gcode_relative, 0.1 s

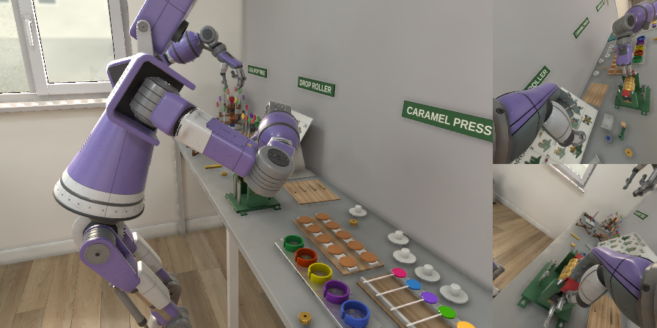R 399 -1 174, 0 0 -100, 1 100 0, 20, tips 15 29 124, 23 65 125, 6 65 125, -10 42 56. L 423 348 393, 0 1 -100, -76 65 0, 38, tips 15 -21 124, 24 -73 125, 6 -73 125, -10 -40 66. Base. Camera -46 -1039 592, 34 87 -35, 93 -36 1

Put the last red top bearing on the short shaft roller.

T1 G91 G1 X0.3 Y0.5 Z-2.7 A0.0 B0.0 C0.0 S5.5
